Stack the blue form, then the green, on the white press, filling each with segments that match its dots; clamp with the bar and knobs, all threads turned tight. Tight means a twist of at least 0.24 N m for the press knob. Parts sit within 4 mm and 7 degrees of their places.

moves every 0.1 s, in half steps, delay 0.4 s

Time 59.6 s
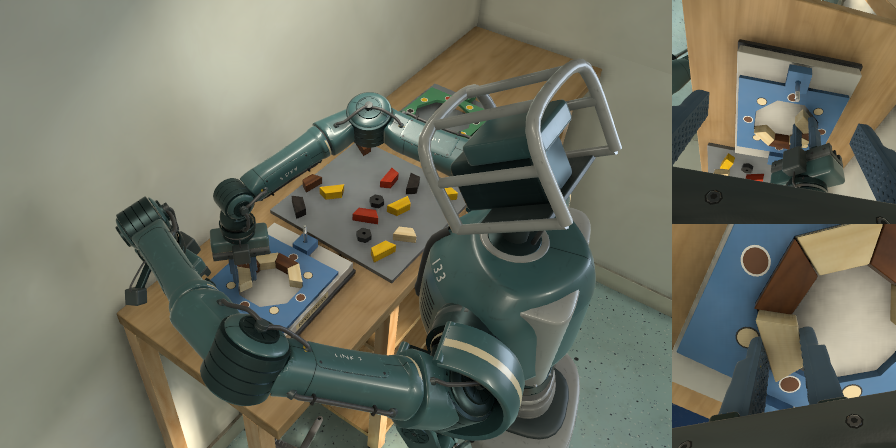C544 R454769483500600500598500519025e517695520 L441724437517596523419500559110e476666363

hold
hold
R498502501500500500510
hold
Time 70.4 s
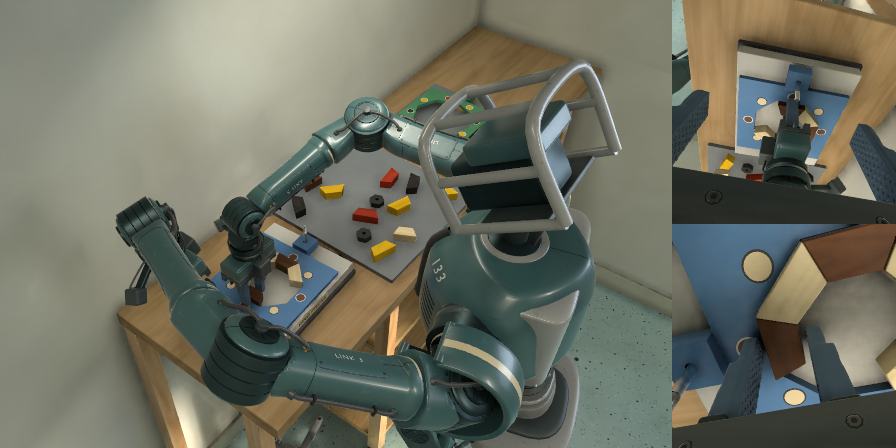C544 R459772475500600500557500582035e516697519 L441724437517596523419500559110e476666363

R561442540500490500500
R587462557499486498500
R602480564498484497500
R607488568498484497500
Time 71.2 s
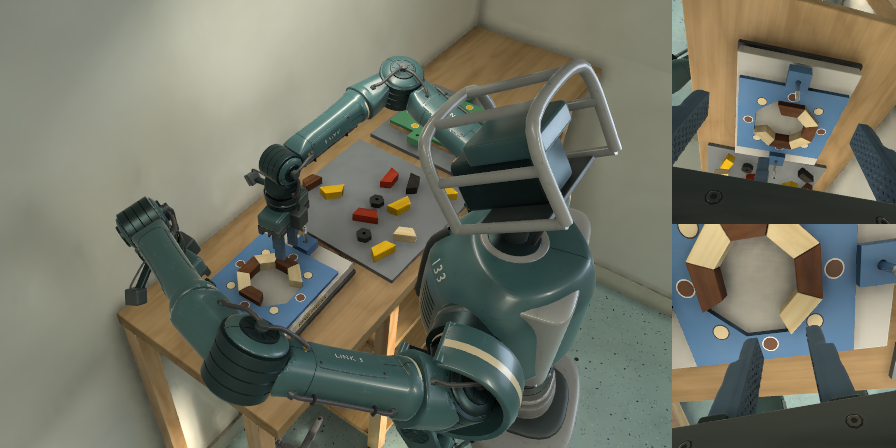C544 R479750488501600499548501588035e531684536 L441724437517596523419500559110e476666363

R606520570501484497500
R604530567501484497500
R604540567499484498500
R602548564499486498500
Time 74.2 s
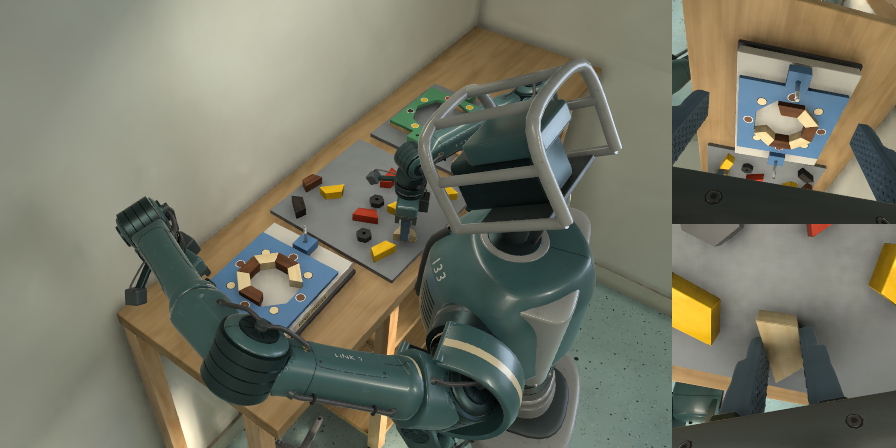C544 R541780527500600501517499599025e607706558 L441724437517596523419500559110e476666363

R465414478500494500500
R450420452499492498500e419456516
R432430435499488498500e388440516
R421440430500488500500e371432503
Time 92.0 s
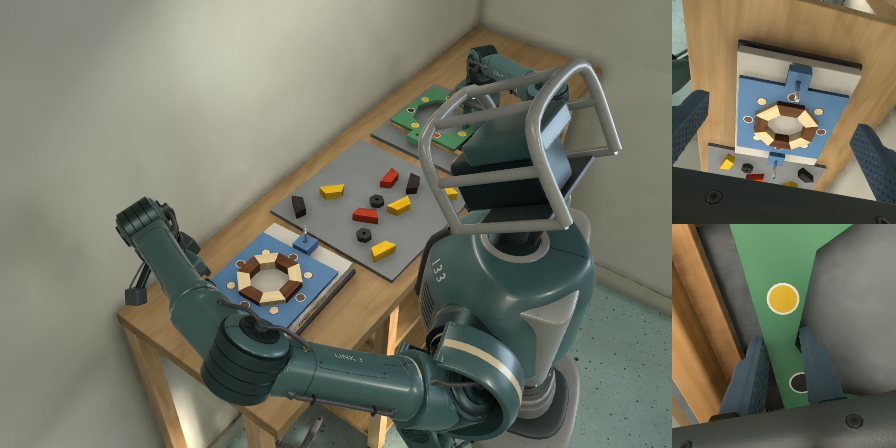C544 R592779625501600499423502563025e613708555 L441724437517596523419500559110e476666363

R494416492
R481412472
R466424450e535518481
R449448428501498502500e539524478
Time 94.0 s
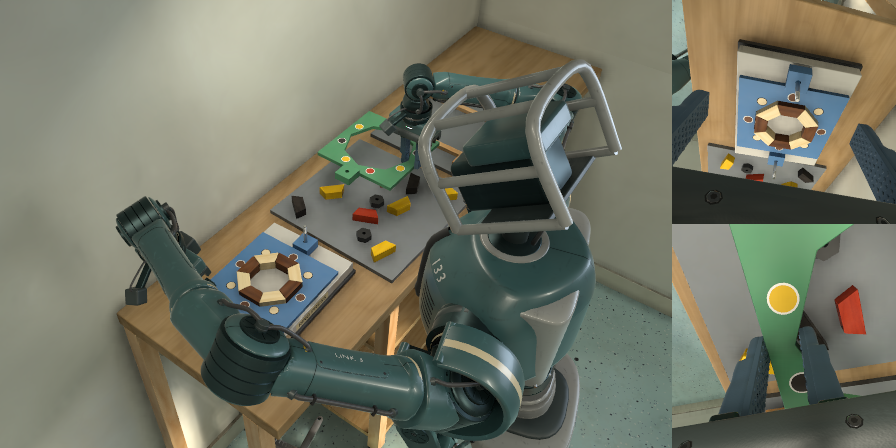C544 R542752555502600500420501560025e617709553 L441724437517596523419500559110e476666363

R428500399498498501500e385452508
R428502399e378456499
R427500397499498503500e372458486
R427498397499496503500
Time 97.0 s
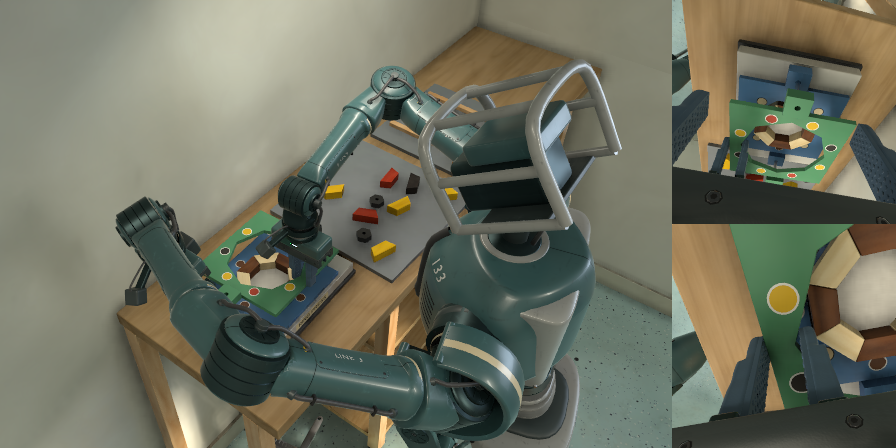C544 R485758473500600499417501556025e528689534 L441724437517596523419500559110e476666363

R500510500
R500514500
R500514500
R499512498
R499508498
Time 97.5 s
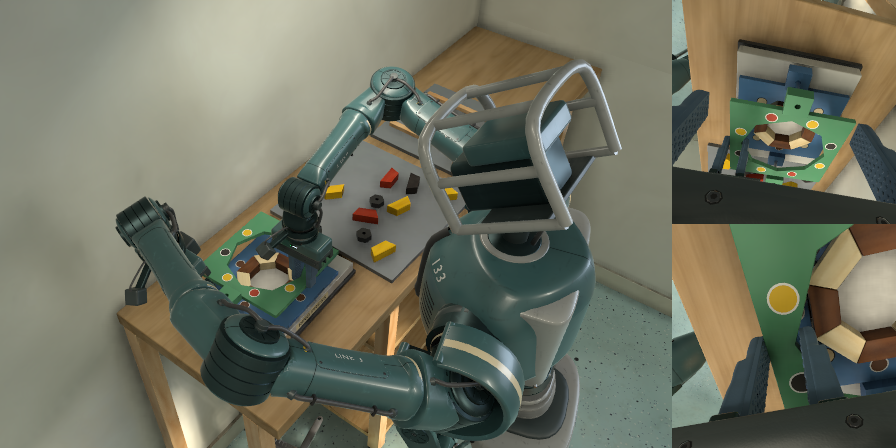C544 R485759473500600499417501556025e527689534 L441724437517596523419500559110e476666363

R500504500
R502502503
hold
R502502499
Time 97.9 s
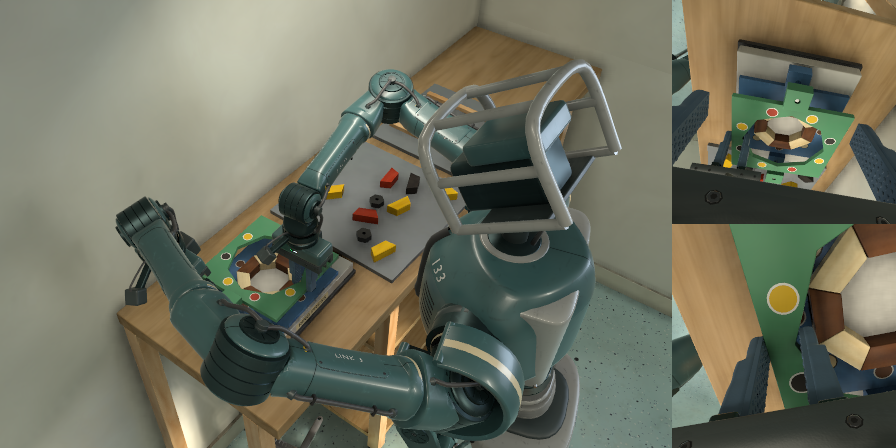C544 R485762473500600499417501556025e527690534 L441724437517596523419500559110e476666363

R497502499
hold
hold
hold
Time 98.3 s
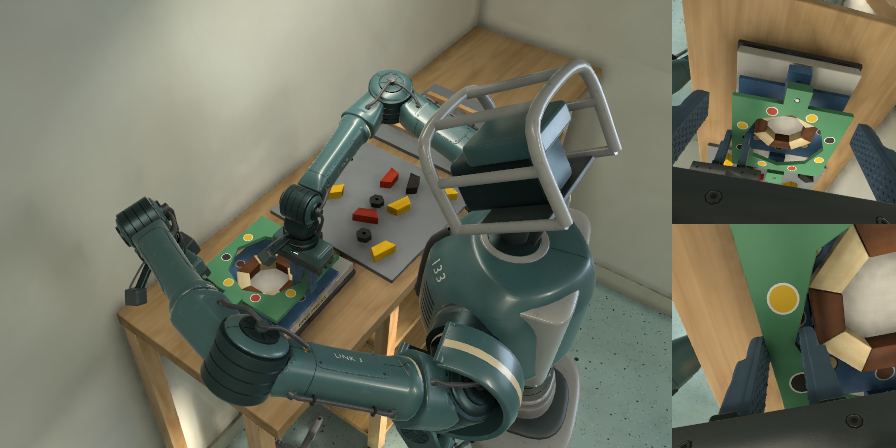C544 R485763473500600499417500556025e527691534 L441724437517596523419500559110e476666363

hold
R500512500
R500524500
R500528500
R500524500
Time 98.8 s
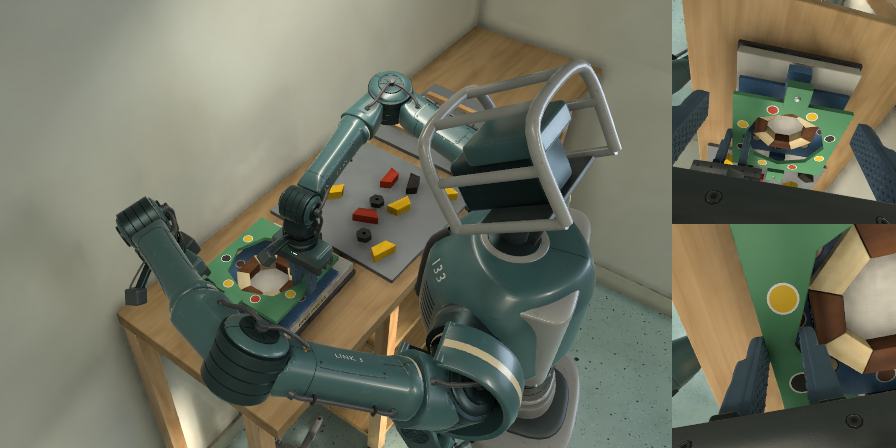C544 R485763473500600499417501556025e527691534 L441724437517596523419500559110e476666363

R500514500
hold
hold
R500500500500500500510
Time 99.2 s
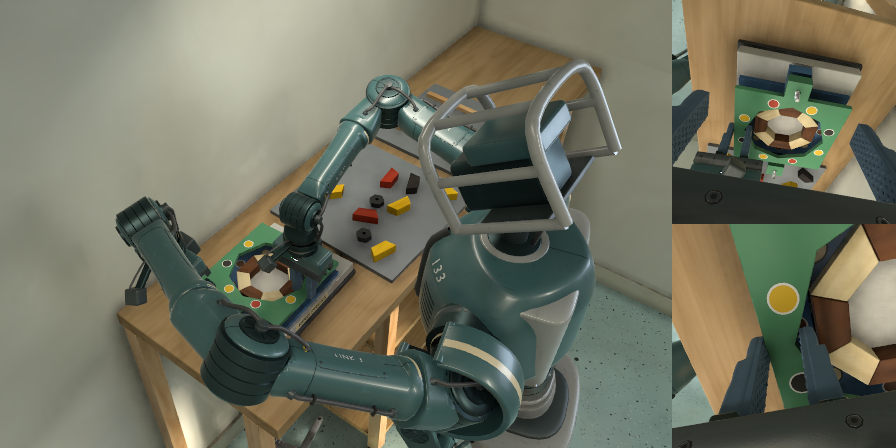C544 R485768473500600499417501556025e526693534 L441724437517596523419500559110e476666363

R500500500500500500504
hold
hold
R500498500
R500488500
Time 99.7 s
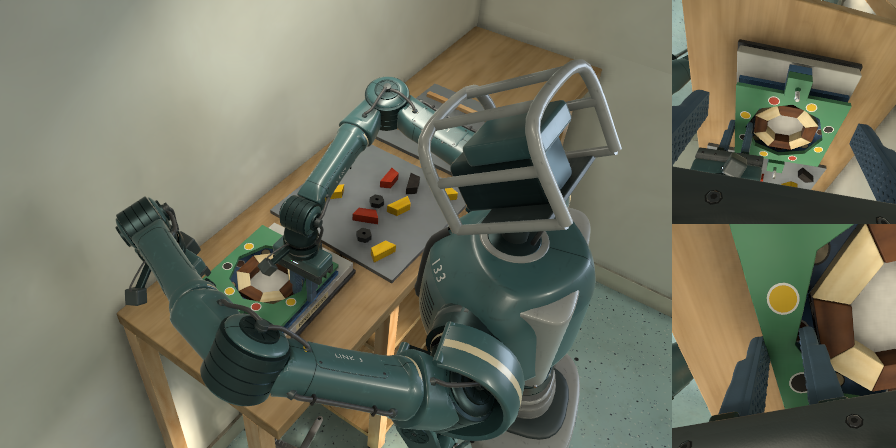C544 R485769473500600499417501556028e526694533 L441724437517596523419500559110e476666363

R500474500e504478499
R501450502
R505432504500500500506
R515428514500504500500
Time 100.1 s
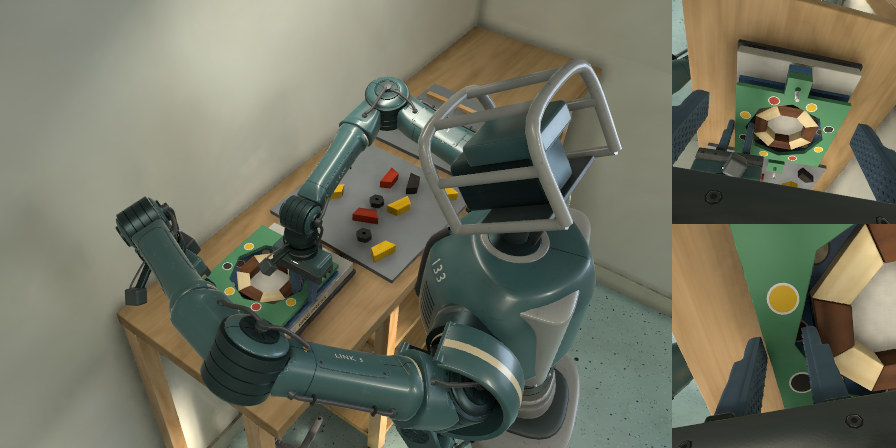C544 R485769473500600499417501556029e526694533 L441724437517596523419500559110e476666363

R527440525500506500500
R542460544502512499500
R558478557502516499500
R573490571500520500500
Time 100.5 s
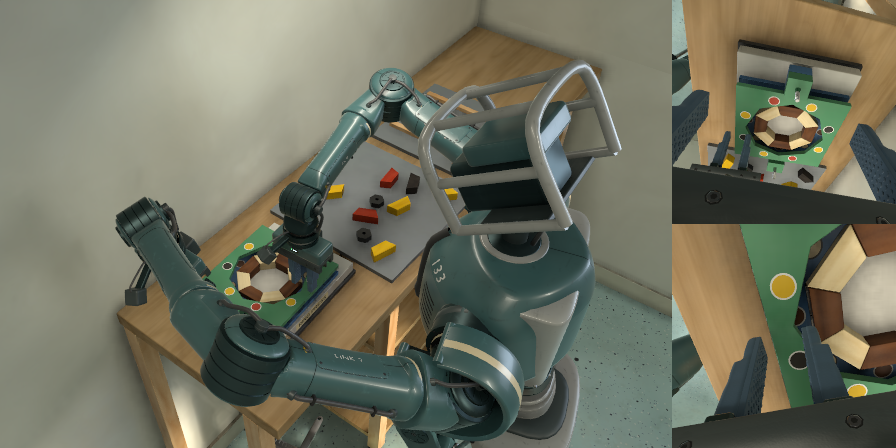C544 R485759474500600499417500556031e528688534 L441724437517596523419500559110e476666363

R581496580500522500500e604500567
R585510585502524499500
R582526582502522499500
R576544576501520497500
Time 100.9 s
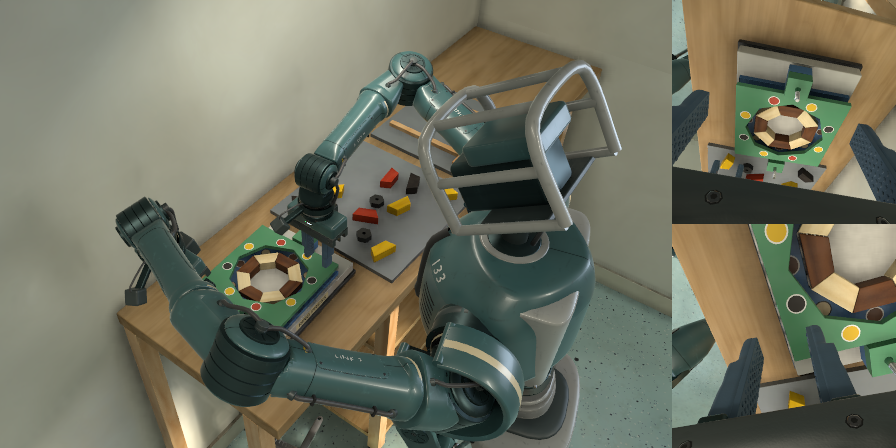C544 R494750482500600500422500563035e538684542 L441724437517596523419500559110e476666363

R571558572500518500500
R559560559500514500500
R549554547502512499500
R530538530
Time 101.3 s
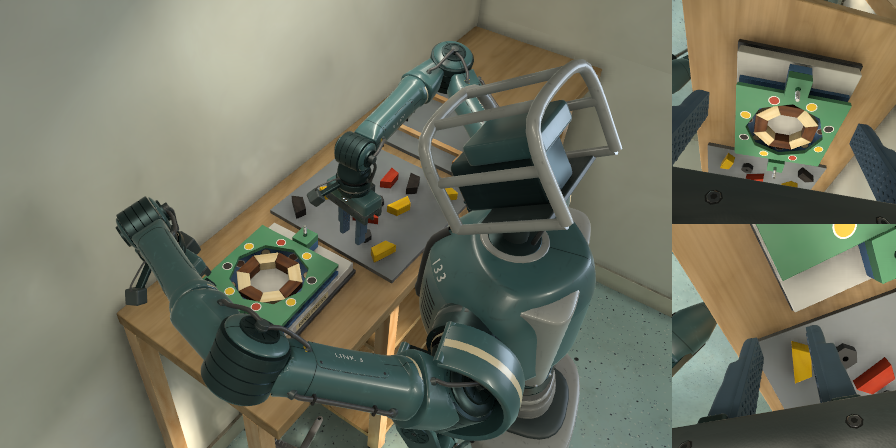C544 R511752499499600500433500574035e561687555 L441724437517596523419500559110e476666363

R518526519502504499500
R508512509
hold
hold
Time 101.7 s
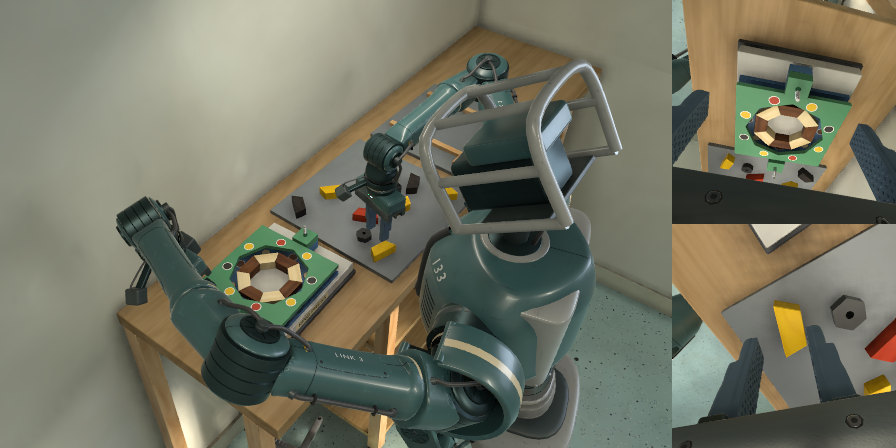C544 R524764512500600500442500582035e581697560 L441724437517596523419500559110e476666363

hold
R498512501
R498526501
R500542500e491504501
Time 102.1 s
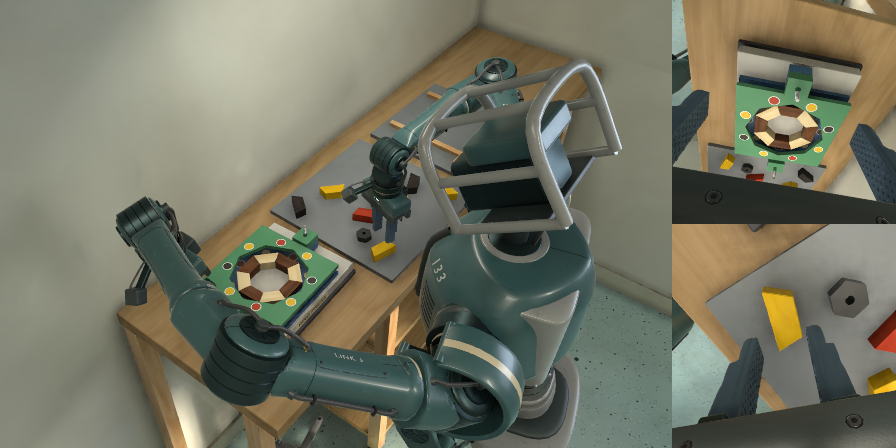C544 R527767514500600500444500583035e584699561 L441724437517596523419500559110e476666363

R498548501
R498544501
R499534498498498501500
R500520500
R500508500500500500465
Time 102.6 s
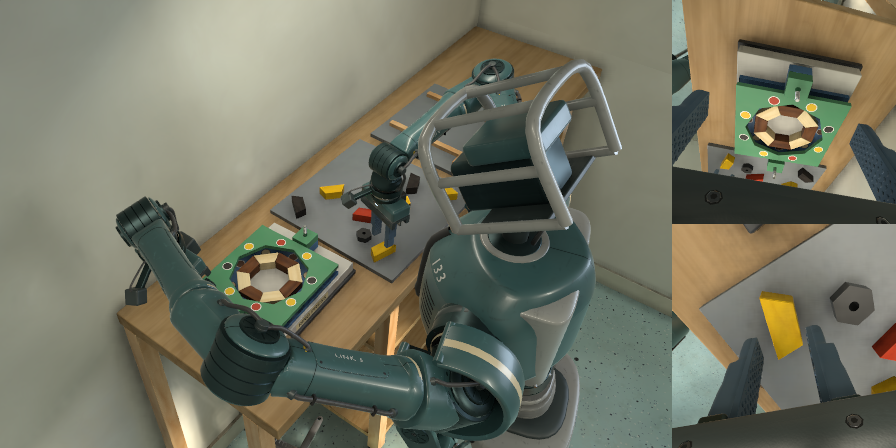C544 R527772514500600500443500582035e583700561 L441724437517596523419500559110e476666363

R500504500
hold
hold
hold
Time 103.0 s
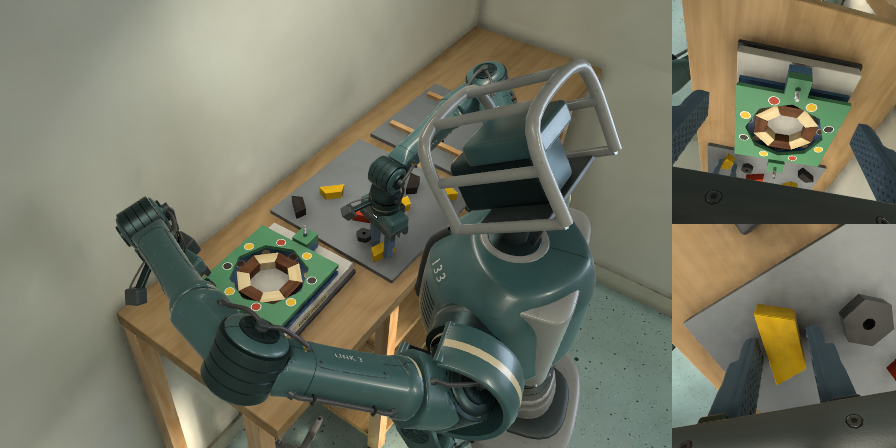C544 R526779514500600500443500582035e581702561 L441724437517596523419500559110e476666363

hold
R500488500
R500472500
R496444498
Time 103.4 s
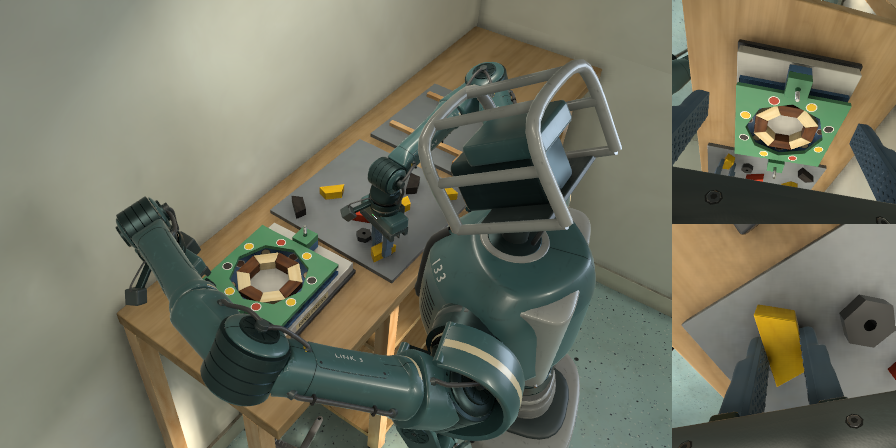C544 R527780514500600500443500582025e581702561 L441724437517596523419500559110e476666363

R490422492
R471410476
R450412459e432448489
R431422445e402440477
R419436434e391446468
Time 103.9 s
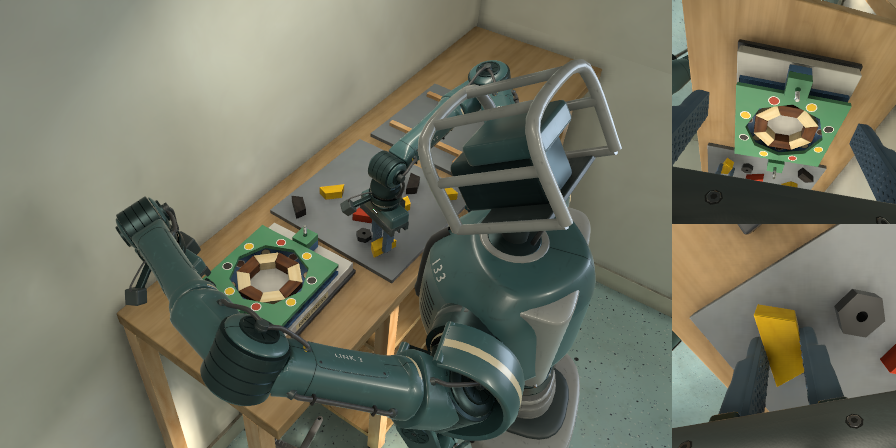C544 R526774514500600500443500582025e582700561 L441724437517596523419500559110e476666363

R412454427e383460456
R407468423498502501500e385466445
R403482421
R401496422
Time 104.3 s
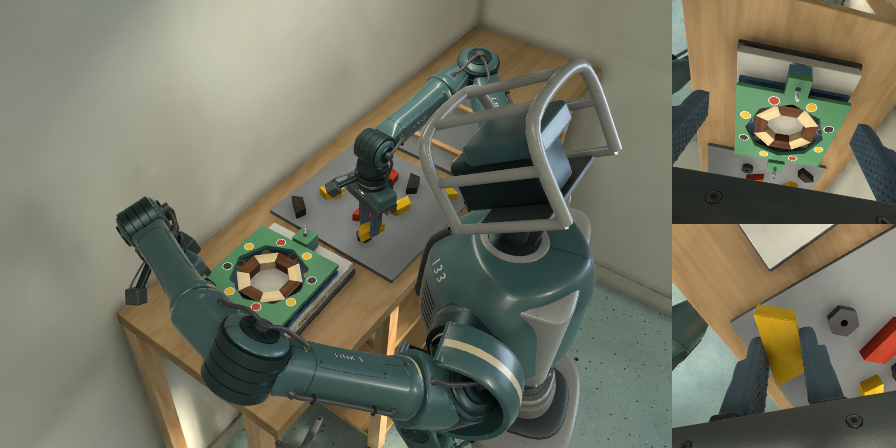C544 R517755507500600500443500582025e570690558 L441724437517596523419500559110e476666363

R408512425
R413526429
R427536443501502502500
R446542460
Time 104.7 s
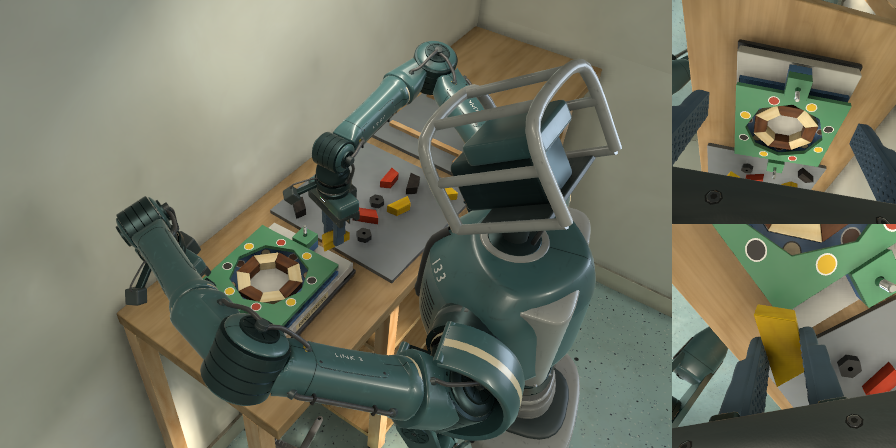C544 R497748491500600500444500583025e546683547 L441724437517596523419500559110e476666363

R468536478
R485526493498500501500
R496514501
hold
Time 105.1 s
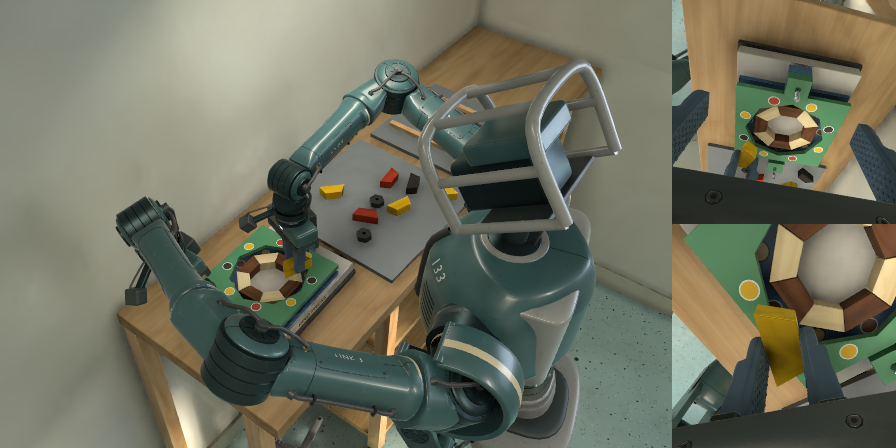C544 R479752476501600500444500583025e527685532 L441724437517596523419500559110e476666363

hold
hold
R498512504500502500500
R496524505
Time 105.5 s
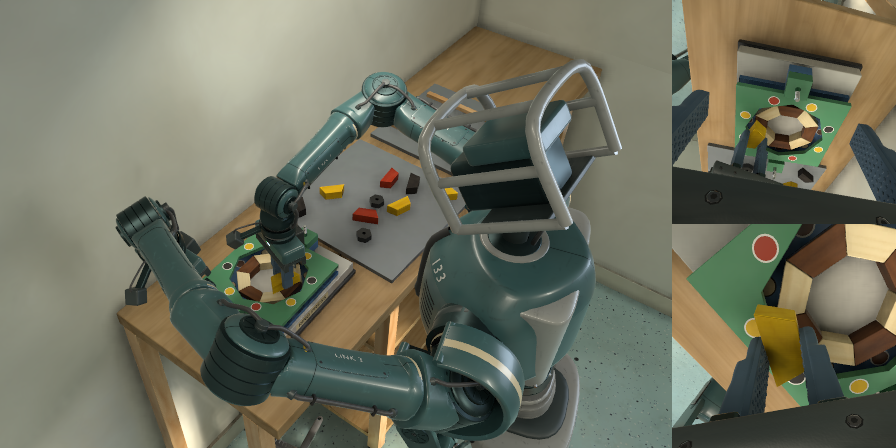C544 R475758473500600500445500583025e523689529 L441724437517596523419500559110e476666363

R495536503500502500500
R498540501e496510498
R501532497e495510496
R503518493e494508495
hold
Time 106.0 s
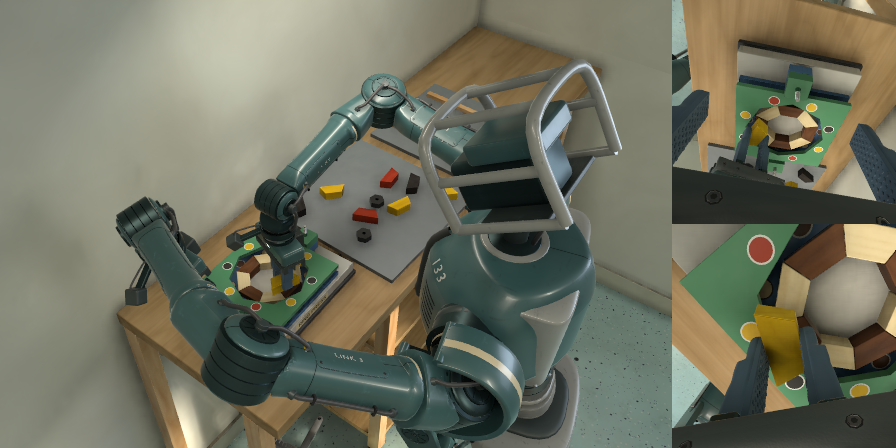C544 R474760473500600500445500584025e523690529 L441724437517596523419500559110e476666363

hold
hold
R500500500500500500510
hold
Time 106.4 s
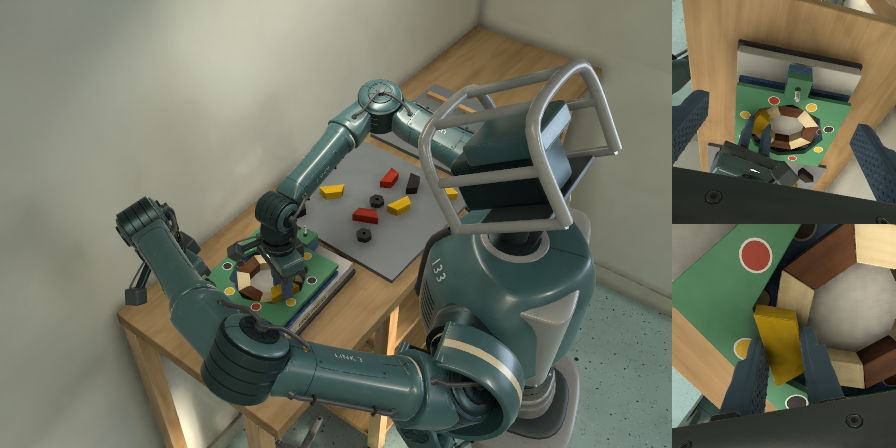C544 R474767473500600500446500584025e522693528 L441724437517596523419500559110e476666363

hold
hold
R500492500
R500480500
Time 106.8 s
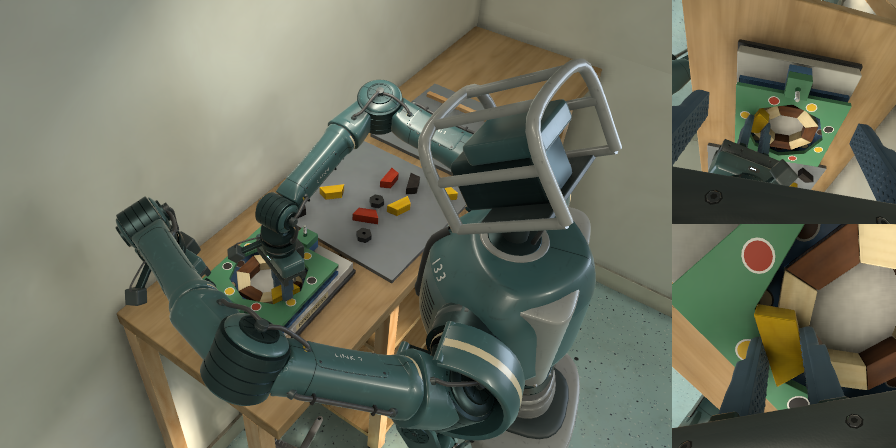C544 R475767473500600500446500584029e522693528 L441724437517596523419500559110e476666363

R501456502
R503430505500502500500
R511422517500506500500
R524434535500512500500
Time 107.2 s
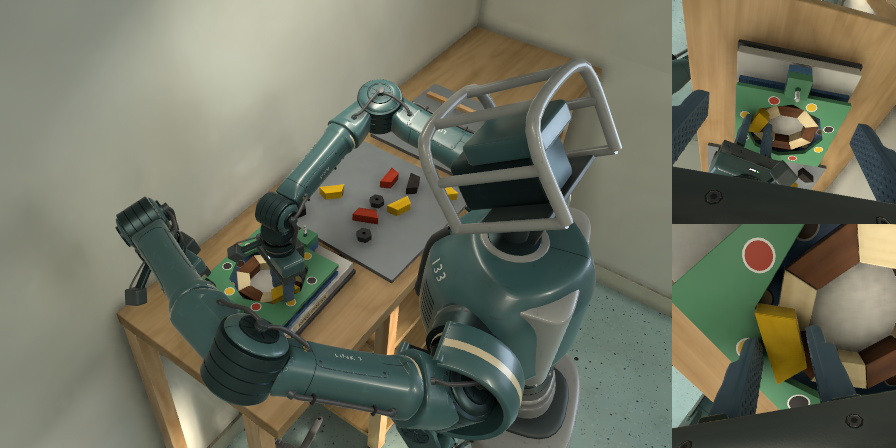C544 R474766473500600500446500584035e522692528 L441724437517596523419500559110e476666363

R539460561500518500500
R554484586500526500500
R563500602500532500500e588494573
R569504608500536500500
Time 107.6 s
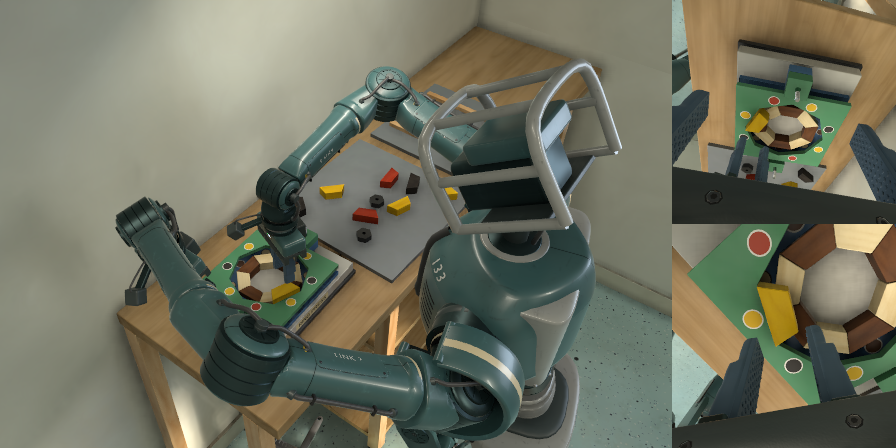C544 R476752475500600500448500586035e525686530 L441724437517596523419500559110e476666363

R570504610501538497500
R571506611501538497500
R569514612502538499500
R569526608502536499500
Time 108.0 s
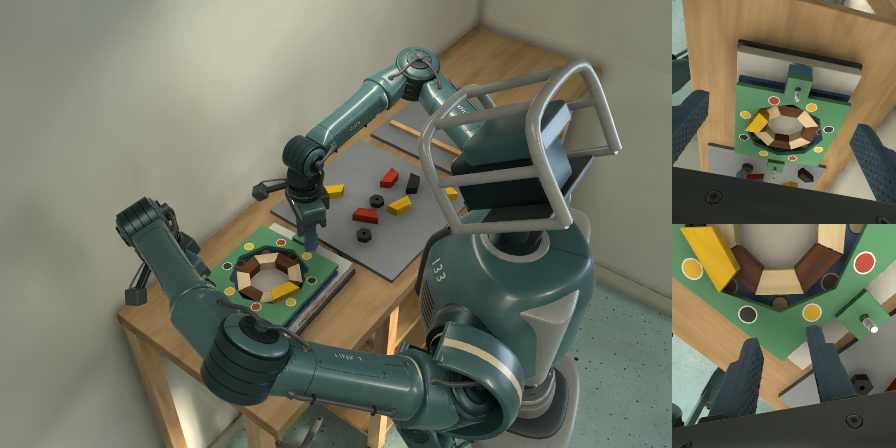C544 R488749494499600500467500594035e539683543 L441724437517596523419500559110e476666363

R568538606500534500500e607534526
R565550603500530500500
R556552593500526500500
R551552582501522497500
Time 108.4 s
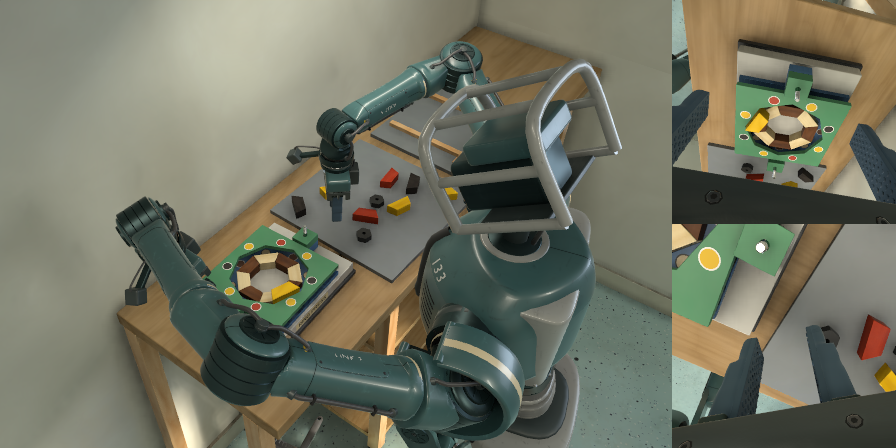C544 R502751517499600500494500600035e563687556 L441724437517596523419500559110e476666363

R537542562502516499500
R524530539502510499500
R512516518502506499500
R506506508
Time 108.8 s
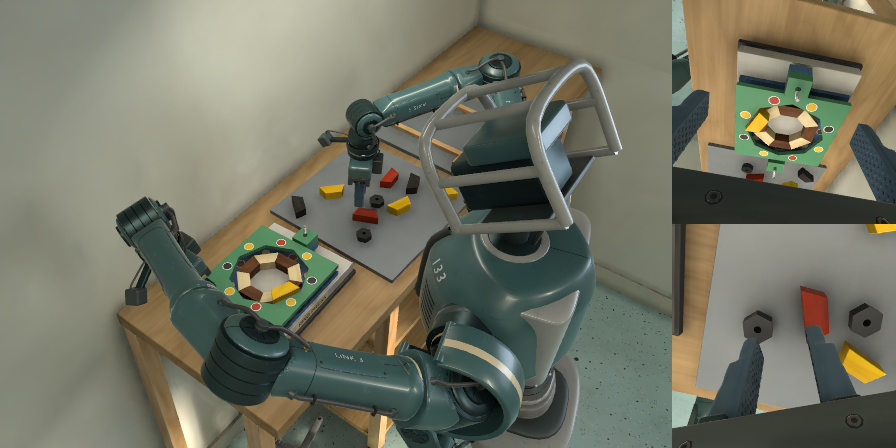C544 R516761537499600499515501599035e585696560 L441724437517596523419500559110e476666363

hold
hold
hold
R495510493
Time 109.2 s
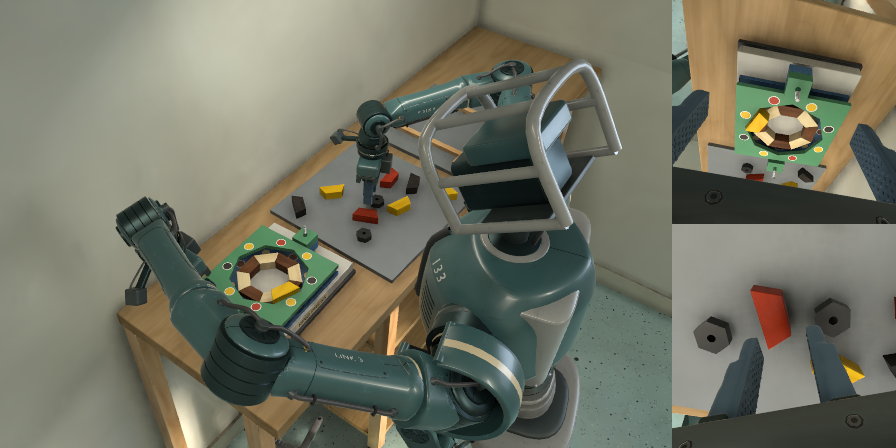C544 R520767545500600500522500598035e593700560 L441724437517596523419500559110e476666363

R493524490
R492542488
R492554491
R495550493
R498534497
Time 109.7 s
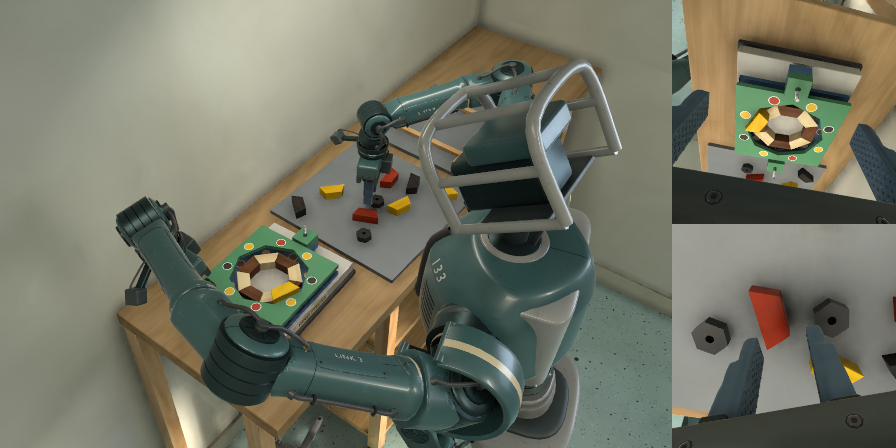C544 R520767545500600500522500598035e592700560 L441724437517596523419500559110e476666363

R500518500
R500508500498500501465
hold
hold
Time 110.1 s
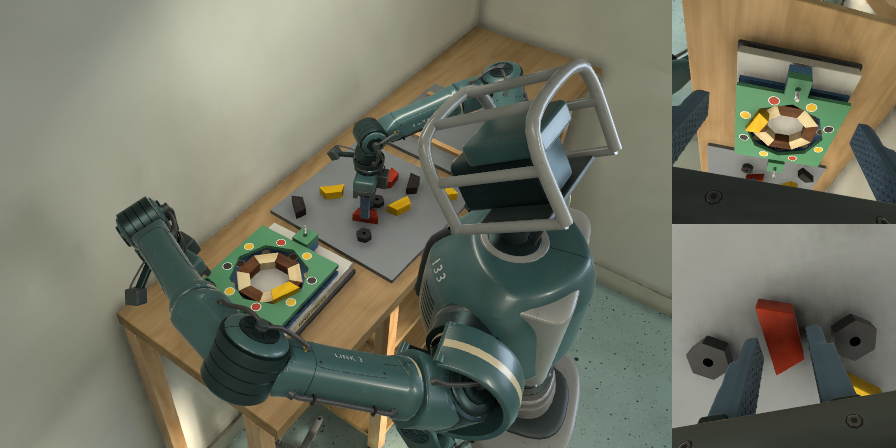C544 R519777543500600500522500598035e588701561 L441724437517596523419500559110e476666363

hold
hold
hold
R500488500
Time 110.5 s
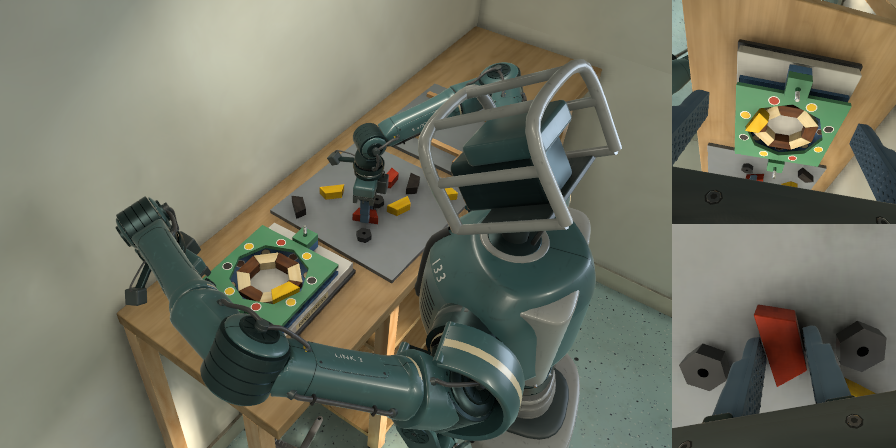C544 R519780543500600500522500598026e588702561 L441724437517596523419500559110e476666363

R500472500
R498446497e509486499
R493426490e503476498
R477418470e480472499
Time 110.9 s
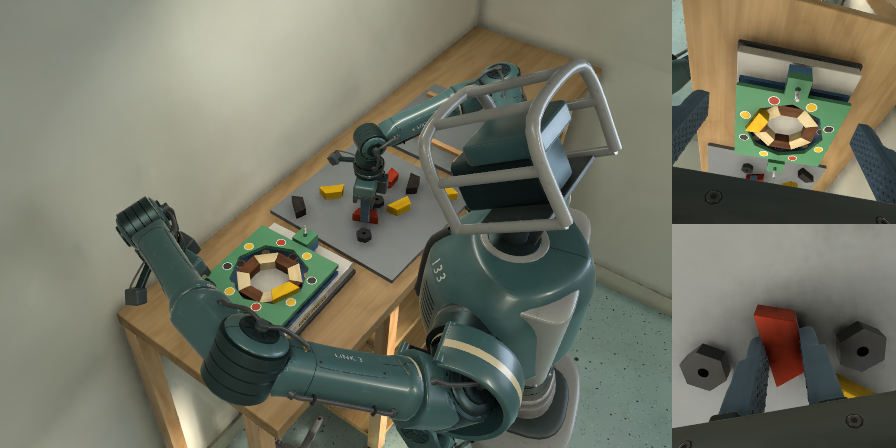C544 R519780543500600500522500598025e588702561 L441724437517596523419500559110e476666363

R459420448e450466498
R444428429
R436440417
R431450409500498500500
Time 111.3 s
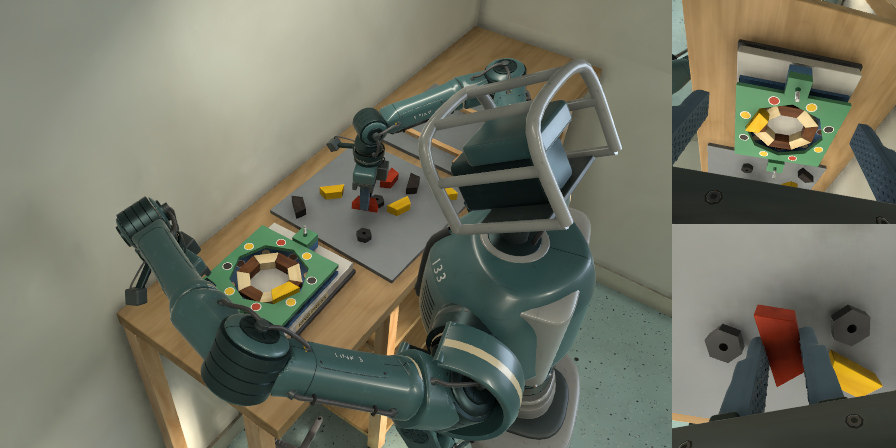C544 R518767541499600500522500598025e589699560 L441724437517596523419500559110e476666363

R427462407
R426474405
R426484403e394468451
R425494401
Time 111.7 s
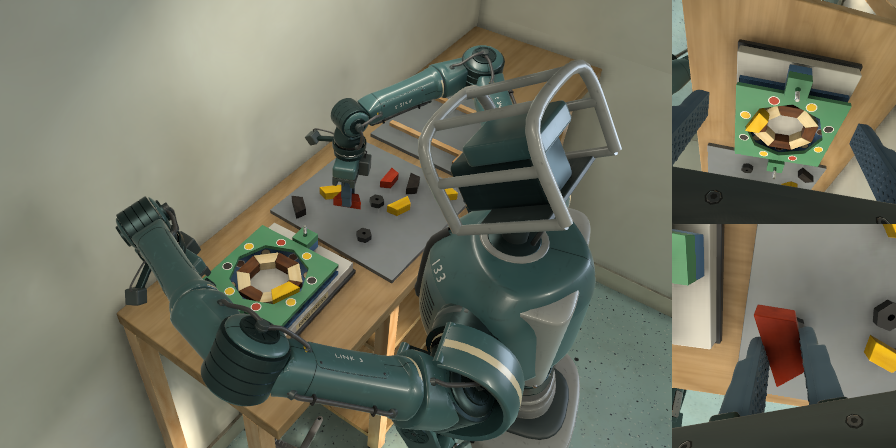C544 R506753526500600500522500598025e575691559 L441724437517596523419500559110e476666363

R425498404
R425502404498498501500
R426506405
R431516409
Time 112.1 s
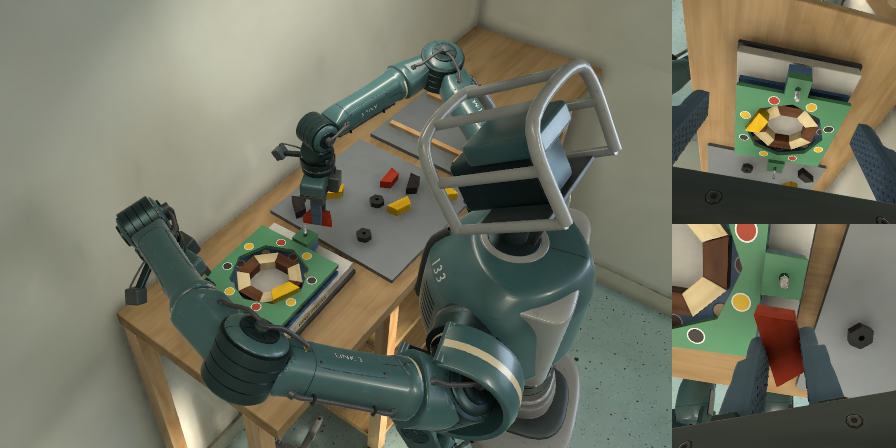C544 R490748505500600500521500598025e553684551 L441724437517596523419500559110e476666363

R438528419
R447536432
R458536449
R475530471
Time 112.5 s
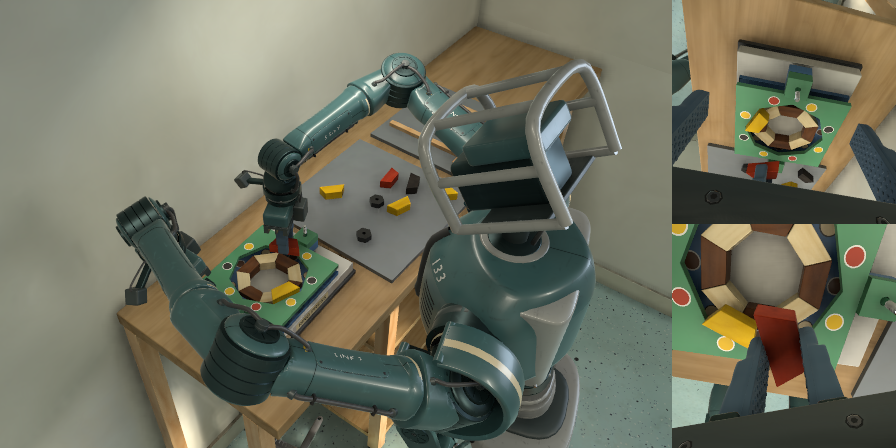C544 R474749485500600500520500598025e532683536 L441724437517596523419500559110e476666363

R489522488
hold
R498504501
Re499492496
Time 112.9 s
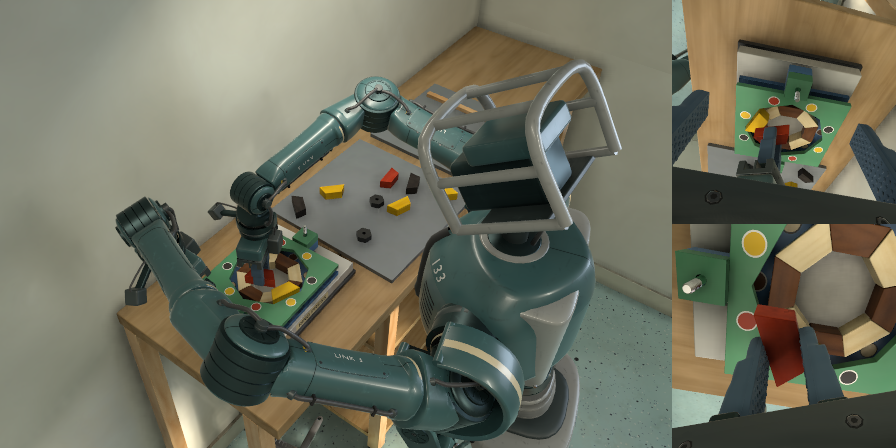C544 R464756471500600500520500598025e519687522 L441724437517596523419500559110e476666363

hold
hold
R498512504
R497524507502502499500
